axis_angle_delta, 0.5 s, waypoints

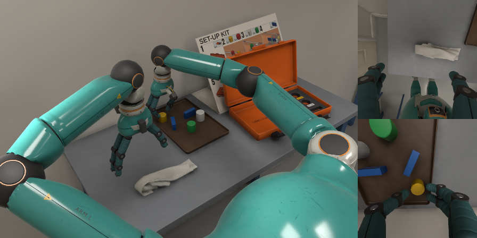R 697 -153 51, 12 0 -99, 3 100 1, 34, tips 0 -25 145, 12 25 146, -12 25 146. L 428 99 170, 0 0 -100, 0 -100 0, 126, tips 0 75 145, 12 -74 147, -12 -74 147. Base. Camera -138 377 744, 65 -47 -60, -62 -79 -5

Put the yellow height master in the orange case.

right position: 0.3 0.0 -1.9; rotation: -0.44 -0.84 0.33 0.1; gripper: 3.7; thumb: 0.0 -0.3 0.2; index: 0.0 0.1 0.1; middle: 0.0 0.0 0.1
left position: 0.0 0.0 0.0
base: 0.0 0.0 0.0
